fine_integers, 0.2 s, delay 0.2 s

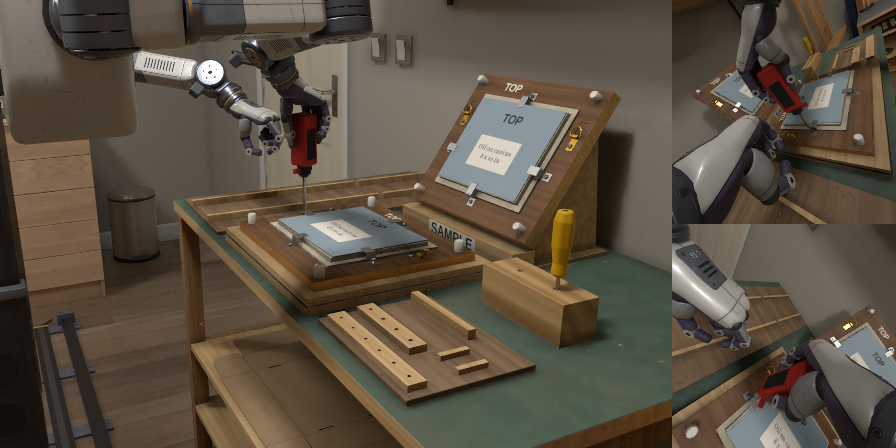R 504 155 216, 1 -6 -100, 90 43 -2, 35, tips 16 21 124, 22 71 125, 4 72 125, -12 71 121, -27 68 110. L 469 270 161, 9 -24 -97, -63 74 -24, 5, tips 17 -33 106, 18 -61 108, 6 -43 74, -9 -40 65, -22 -39 59. Base. Camera -81 -1177 493, 43 85 -30, 89 -45 0
50427,15484,21574,16616,26220,-682,3542,1560,2114,12442,2163,7146,12516,417,7167,12511,-1211,7090,12078,-2743,6831,10960,46945,26995,16105,-10632,29209,-3996,461,1711,-3265,10625,1787,-6132,10814,614,-4319,7368,-946,-4016,6543,-2168,-3933,5923,0,0,0

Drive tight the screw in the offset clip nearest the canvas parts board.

50404,15420,21146,16608,26209,-677,2016,1796,6814,10244,1976,4540,11624,496,5952,12098,-1192,6168,11802,-2735,6818,10958,46930,26983,16117,-10630,29208,-3996,468,1714,-3258,10550,1788,-6056,10814,607,-4327,7342,-946,-4016,6551,-2157,-3934,5932,1,-19,2
